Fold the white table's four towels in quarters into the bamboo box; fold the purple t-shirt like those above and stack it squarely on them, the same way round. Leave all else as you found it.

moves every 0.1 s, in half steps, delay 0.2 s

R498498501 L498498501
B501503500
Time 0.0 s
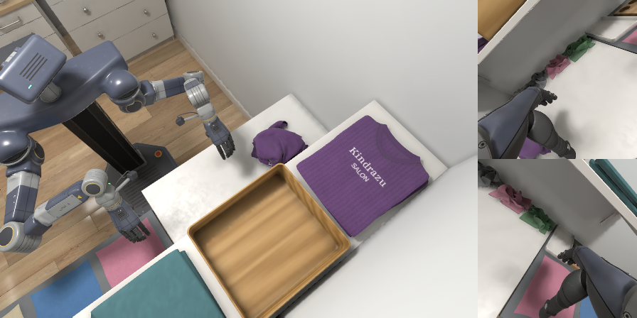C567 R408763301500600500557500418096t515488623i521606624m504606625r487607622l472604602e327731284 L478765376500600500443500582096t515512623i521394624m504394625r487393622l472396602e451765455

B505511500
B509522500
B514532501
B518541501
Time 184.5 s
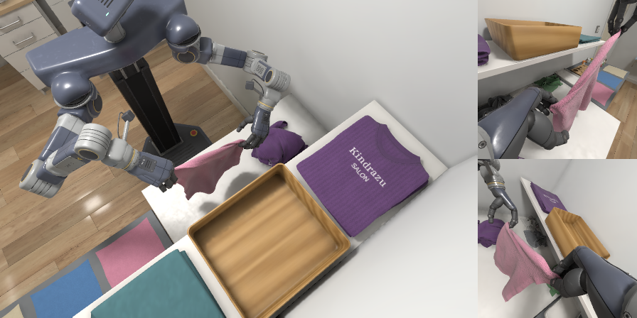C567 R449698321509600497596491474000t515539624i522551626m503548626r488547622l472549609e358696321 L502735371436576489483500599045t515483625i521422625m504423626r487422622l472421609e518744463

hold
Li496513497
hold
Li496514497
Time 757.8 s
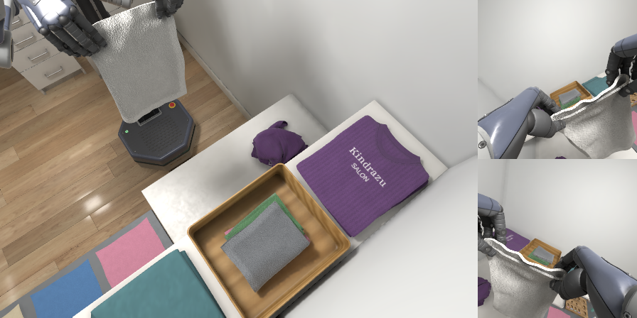C567 R430609363535593494556474421003t514535624i522554625m504552624r487549622l472550609e351632384 L460609384493593465445526580001t516463625i523448626m504447626r487453622l472451609e418636438

hold
B504500500
B509500500
B514501500
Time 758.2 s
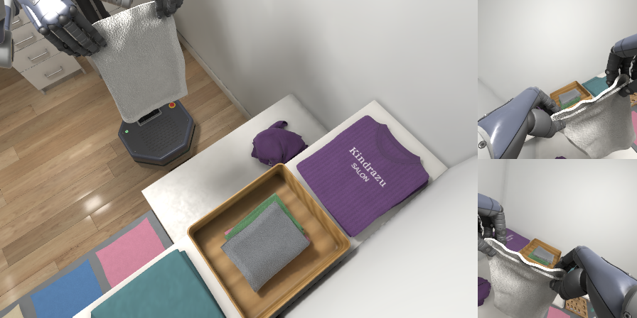C567 R430609363535593494556474421003t514535624i522554625m504552624r487549622l472550609e351632384 L460609385493593465445526580001t516463625i523448626m504447626r487453622l472451609e418636438

B519501501
B524502501
B529502501
B533502500
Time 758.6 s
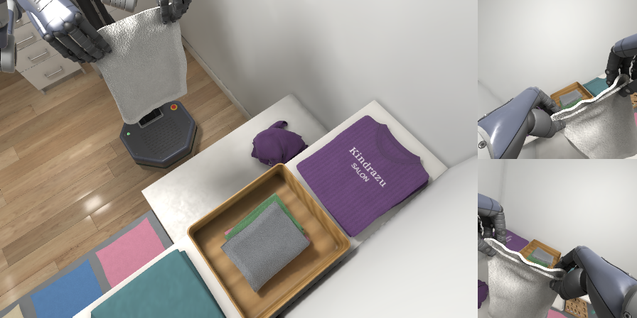C567 R435609356535593494556474422003t514535624i522554625m504552624r487549622l472550609e357632377 L466609378493593465445526579001t516463625i523448626m504447626r487453622l472451609e424636431

B536502500
B539502501
B543502501
B546502501
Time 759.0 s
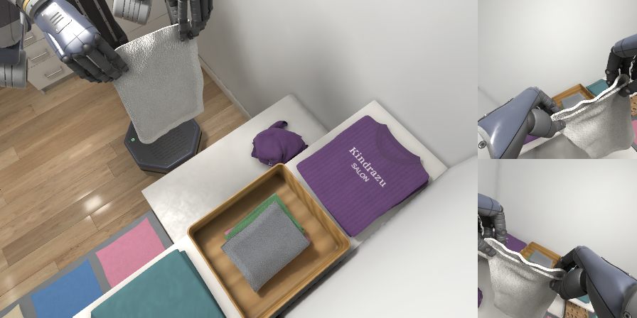C567 R446609344535593494556474422003t514535624i522554625m504552624r487549622l472550609e367632365 L476609366493593465445526579001t516463625i523448626m504447626r487453622l472451609e433636419

B548503501
B549503501
B550503501
B551503501
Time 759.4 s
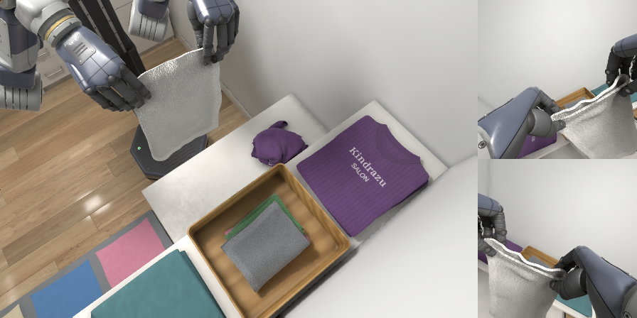C567 R457609329535593494557474422003t514535624i522554625m504552624r487549622l472550609e377632353 L487609351493593465445526579001t516463625i523448626m504447626r487453622l472451609e443636407

B551503501
B551502501
B550502501
B548503501
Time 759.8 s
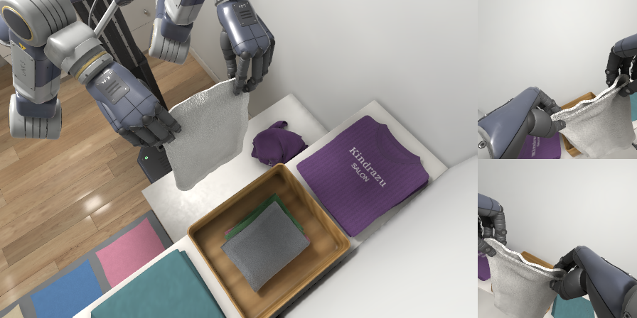C567 R472609312535593494557474422003t514535624i522554625m504552624r487549622l472550609e391632335 L502609334493593465444526579001t516463625i523448626m504447626r487453622l472451609e457636389

B546503501
B544503501
B541502501
B538502501
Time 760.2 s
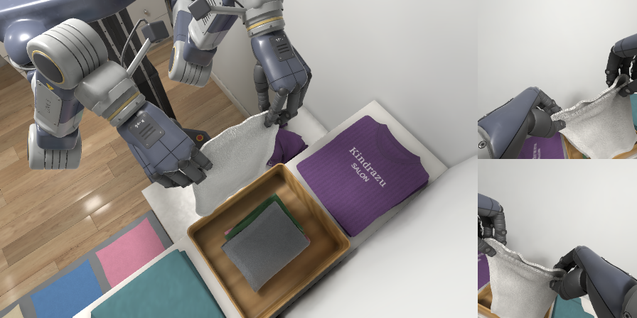C567 R487609293535594495557474422003t514535624i522554625m504552624r487549622l472550609e408632314 L517609315494593465444526579001t516463625i523448626m504447626r487453622l472451609e474636369

B534502501
B530502500
B525501500
B521501501
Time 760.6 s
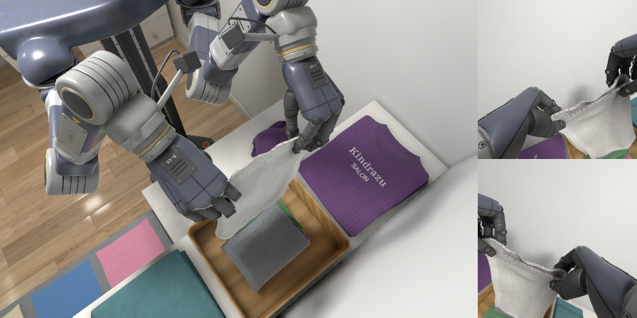C567 R497609281535594495557474422003t514535624i522554625m504552624r487549622l472550609e418632302 L527609303494593465444526579001t516463625i523448626m504447626r487453622l472451609e484636357

B516501501
B511501500
B506500500
hold
